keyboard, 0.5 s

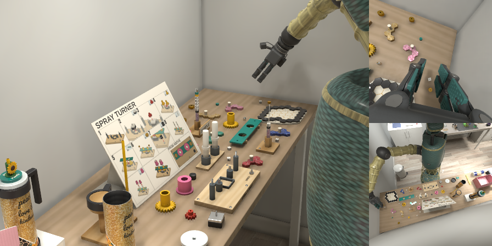R 314 783 2216, -52 82 22, 40 1 92, 32. Base. Camera 926, -1 41 91, 100 3 0

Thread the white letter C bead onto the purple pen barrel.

> d1 f77 w15
